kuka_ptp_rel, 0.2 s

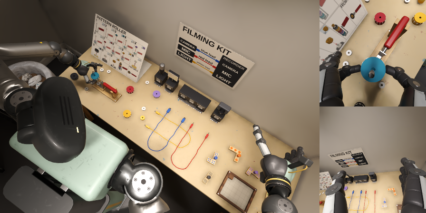R joints 87 133 -58 128 -41 20 -154, 399 -535 601, 92 9 -39, 2 -98 -20, 126, tips 0 -75 145, 23 74 147, 0 74 147, -23 74 147. L joints 80 82 -114 104 -36 8 134, 454 396 119, 26 -38 -89, -89 -44 -7, 49, tips 0 35 134, 23 -79 145, 0 -32 132, -23 -78 144. Torso joints 859. Base. Camera 64 -264 1217, 36 17 -92, 52 -86 4

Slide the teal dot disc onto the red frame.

L: PTP_REL {A1 -5.18, A2 -0.45, A3 -1.65, A4 -5.03, A5 11.15, A6 9.03, A7 -2.31}
L: GRIP(33.7)
